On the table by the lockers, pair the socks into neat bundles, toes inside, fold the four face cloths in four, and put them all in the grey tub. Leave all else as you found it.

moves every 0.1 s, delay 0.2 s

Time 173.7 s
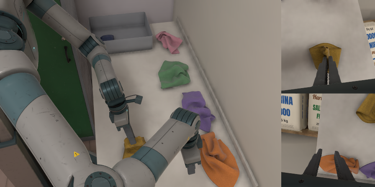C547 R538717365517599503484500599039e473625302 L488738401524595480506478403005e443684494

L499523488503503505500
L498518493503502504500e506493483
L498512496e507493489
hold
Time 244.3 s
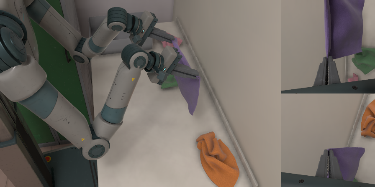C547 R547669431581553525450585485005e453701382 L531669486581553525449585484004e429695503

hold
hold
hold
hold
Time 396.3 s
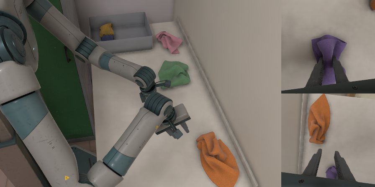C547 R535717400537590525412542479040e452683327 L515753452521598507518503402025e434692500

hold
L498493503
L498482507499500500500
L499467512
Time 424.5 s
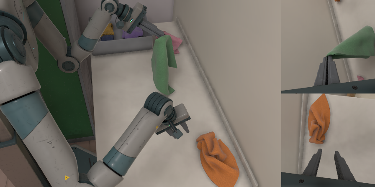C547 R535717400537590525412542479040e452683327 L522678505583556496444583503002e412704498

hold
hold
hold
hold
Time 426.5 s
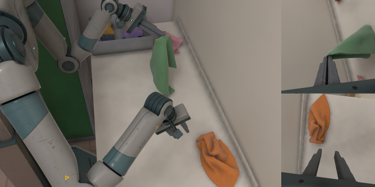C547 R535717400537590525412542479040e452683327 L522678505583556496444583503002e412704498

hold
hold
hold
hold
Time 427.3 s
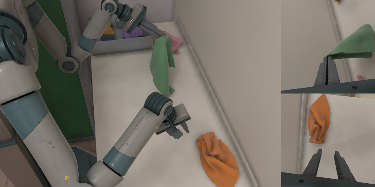C547 R535717400537590525412542479040e452683327 L522678505583556496444583503002e412704498

hold
hold
hold
hold
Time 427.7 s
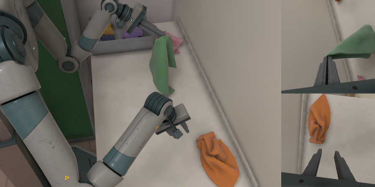C547 R535717400537590525412542479040e452683327 L522678505583556496444583503002e412704498

hold
hold
hold
hold
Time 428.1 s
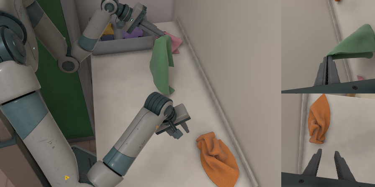C547 R535717400537590525412542479040e452683327 L522678505583556496444583503002e412704498

hold
hold
hold
hold
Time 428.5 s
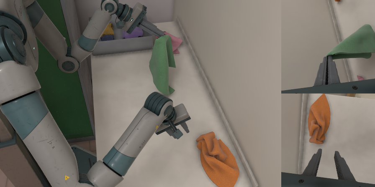C547 R535717400537590525412542479040e452683327 L522678505583556496444583503002e412704498

hold
hold
hold
hold
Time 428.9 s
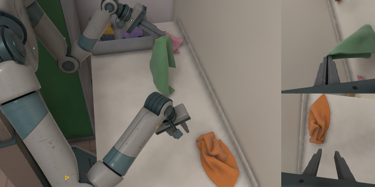C547 R535717400537590525412542479040e452683327 L522678505583556496444583503002e412704498

hold
hold
hold
hold
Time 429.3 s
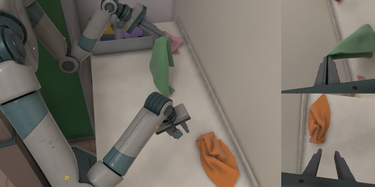C547 R535717400537590525412542479040e452683327 L522678505583556496444583503002e412704498

hold
hold
hold
hold
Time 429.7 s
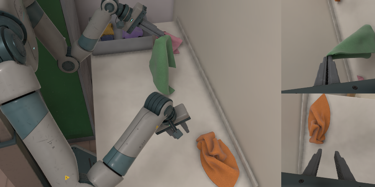C547 R535717400537590525412542479040e452683327 L522678505583556496444583503002e412704498

hold
hold
hold
hold
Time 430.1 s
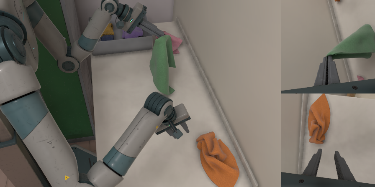C547 R535717400537590525412542479040e452683327 L522678505583556496444583503002e412704498

hold
hold
hold
L499498500
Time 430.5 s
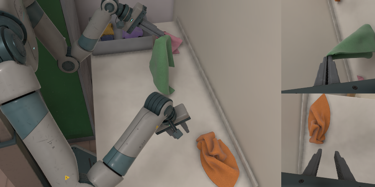C547 R535717400537590525412542479040e452683327 L522678505583556496444583503002e412704498

L500497500499499500500
L501496499498499501500e507497505
L501494498498498502500e510496510
L502493497497497502500e512494515
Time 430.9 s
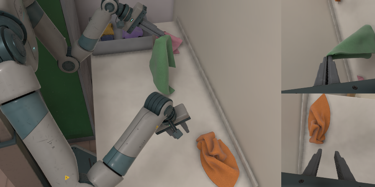C547 R535717400537590525412542479040e452683327 L522677505582556496444583502002e412704498

L503491496496496503500e515493517
L504490495495495504500e519490520
L504489494494494505500e522488523
L504488493493493505500e525485525
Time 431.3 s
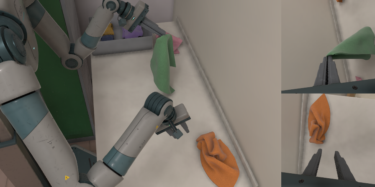C547 R535717400537590525412542479040e452683327 L524675503581559497441581498002e416702501

L504488493491492506500e527483527
L504488492490491507500e528480528
L504489492489491507500e529478529
L503489492488489508500e529476529
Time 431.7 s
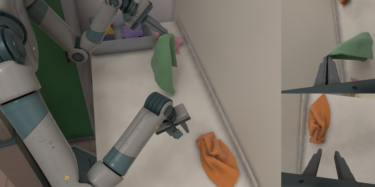C547 R535717400537590525412542479040e452683327 L525672501577564499437576486002e423698509

L503490492487488508500e529474528
L502490492485487508500e528473527
L501492492484485508500e525473526
L501494493482484508500e522474526
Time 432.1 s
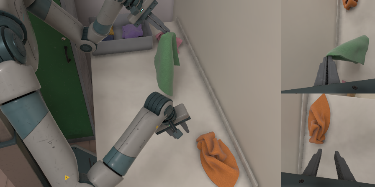C547 R535717400537590525412542479040e452683327 L527668498571570499433567468002e433691518

L500495494481483508500e519475525
L500496495480482507500e515477525
L499497496480481506500e511479526
L499499498479480505500e506482527
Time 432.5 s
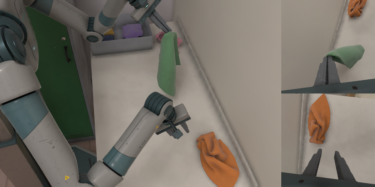C547 R535717400537590525412542479040e452683327 L528667495564577497436550441002e442680528

L498500499478479503500e501484528
L498501502478479502500e497487529
L498502503479479501500e493489530
L498503506479479499500e490490531
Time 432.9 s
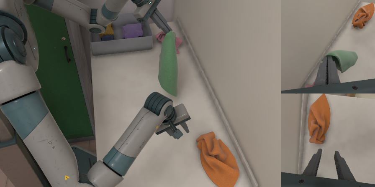C547 R535717400537590525412542479040e452683327 L528667494561579494449533421002e443676535

L498504507480479498500e488490532
L497505509481479497500e485491532
L497505511483479497500e484491531
L497505512484480496500e484491530
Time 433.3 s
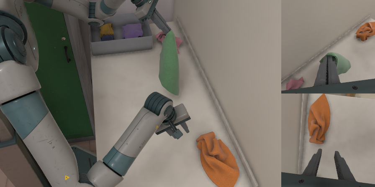C547 R535717400537590525412542479040e452683327 L528668496563577491470513405002e441673545

L497505513486481495500e484491528
L496505514488483495500e485491526
L496504514489484495500e486491523
L496504514491486496500e488491520
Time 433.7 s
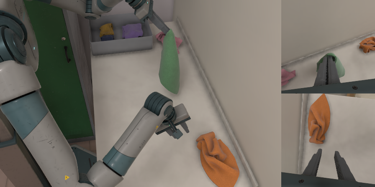C547 R535717400537590525412542479040e452683327 L528670500568573493493497400002e436670555

L497504514492487496500e489492517
L497503513494488496500e491492515
L497503511495490497500e493493512
L497502509496492497500e495494510
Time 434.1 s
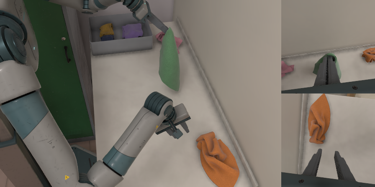C547 R535717400537590525412542479040e452683327 L527672504572569497509486401002e432667563

L497502507497494498500e496496507
L497501505498495498500e497497505
L497500505498497499500e498498503
hold
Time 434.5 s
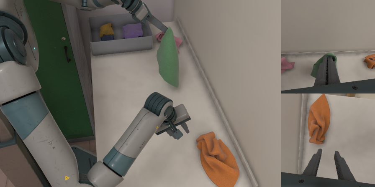C547 R535717400537590525412542479040e452683327 L527673507574567501517482403002e430665566

hold
L496498504
hold
hold
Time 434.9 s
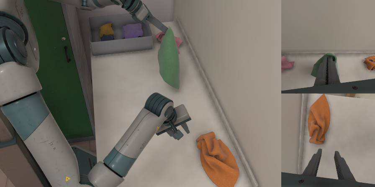C547 R535717400537590525412542479040e452683327 L527673507574567501519481404002e429664567

hold
hold
hold
hold
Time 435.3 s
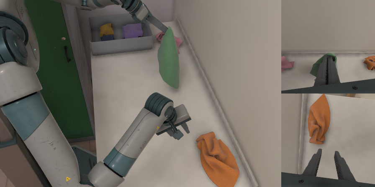C547 R535717400537590525412542479040e452683327 L527673507574567501519481404002e429664567

R493498505502503498500
R489499508505506497500
R484500514508510494500
R480500518511513492500
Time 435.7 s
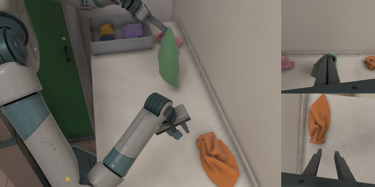C547 R534717401538589526411543483040e450684327 L527673507574567501519481404002e429664567

R476501522514515492500
R475501523515515493500
R476500524516515494500
R476500525516514495500e452527526
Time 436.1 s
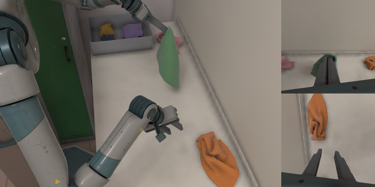C547 R529718406548582530414551500040e441690329 L527673507574567501519480404002e429664567

R476500526515514497500e454525530
R476501527515513499500e458523532
R477501529515512502500
R477501530516511503500
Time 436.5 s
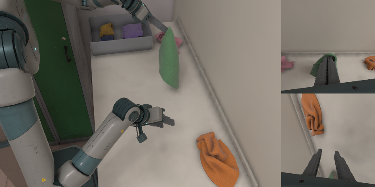C547 R522719414558574535418553523040e425699337 L527673507574567501519480404002e429664567

R477501531516510505500
R477502531517509505500
R477501532517509505500
R477501534518508505500
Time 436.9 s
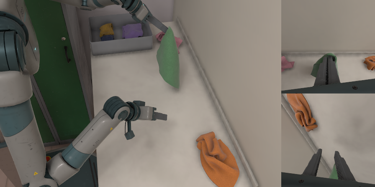C547 R516720424560569541421544542040e413705347 L527673507574567501519481404002e429664567

R477501535519508505500
R477502536519507505500e464505532
R477502537520507505500e463503531
R477502537520507504500e465502529
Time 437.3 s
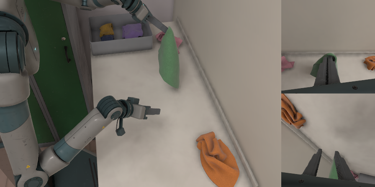C547 R510721434560563549423528558040e402708357 L527673507574567501519481404002e429664567

R479501535520506504500e469500525
R481501532518505504500
R484501526515504503500
R488499520511503502500
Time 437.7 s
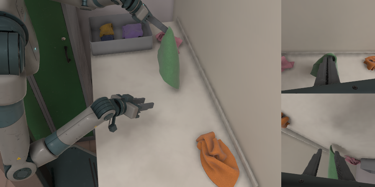C547 R503723447562552559428508568040e387708370 L527673507574567501519480404002e429664567

R491499513
hold
R496498504
hold
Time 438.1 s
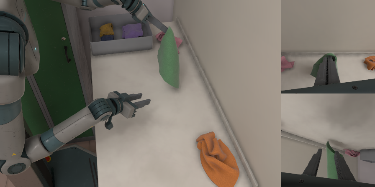C547 R501723452562548562429500571040e384708373 L527673507574567501519480404002e429664567

hold
hold
hold
R496498502
R495497503
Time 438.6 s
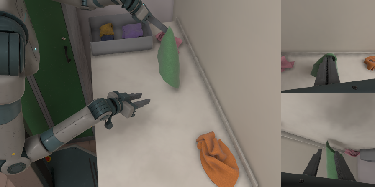C547 R501723452562547562429500571040e383708373 L527673507574567501519481404002e429664567

hold
hold
hold
L498499498500498499500
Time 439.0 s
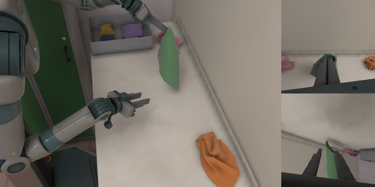C547 R500723453562547562429500571040e383708373 L527673507574567501519480404002e429664567

L500499490501497498500
R497499502 L504500477501495496500
L510501466501494495500
L515502458501492495500
L516502456501491495500
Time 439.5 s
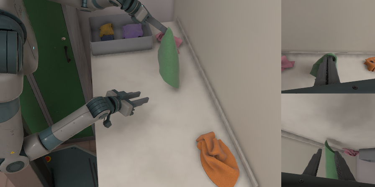C547 R499723454562547562429501571040e383708373 L527673504576565504522480404002e433667560

L513500459501491495500e526510457
L509499465501492495500
L506498473500494496500
L505499480500495497500
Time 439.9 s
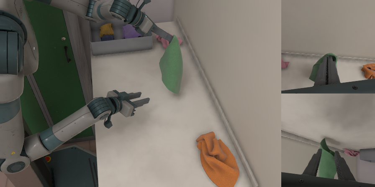C547 R500723453562547562429500571040e383708373 L532674491578562511529480406002e440671549

L503499488
hold
hold
hold
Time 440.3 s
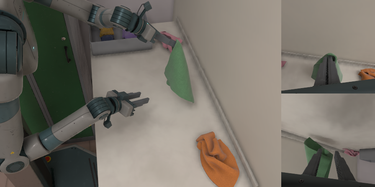C547 R500723453562547562429500571040e383708373 L534674483580559516534479408002e445672539

hold
hold
hold
L500498499
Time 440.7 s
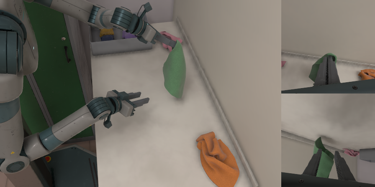C547 R500723453562547562429500571040e383708373 L534674483580558516534479408002e445672539

hold
L499498499
hold
hold
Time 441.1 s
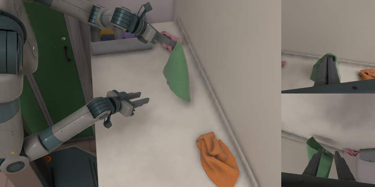C547 R500723453562547562429500571040e383708373 L534674483580558516534479408002e445672539

hold
hold
hold
hold
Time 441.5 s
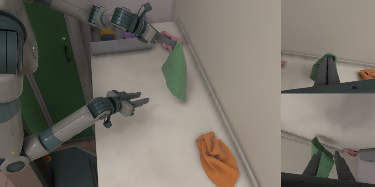C547 R500723453562547562429500571040e383708373 L534674483580558516534479408002e445672539

hold
hold
hold
hold
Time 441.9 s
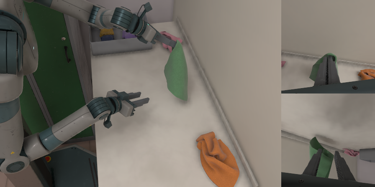C547 R500723453562547562429500571040e383708373 L534674483580558516534479408002e445672539

hold
hold
hold
hold
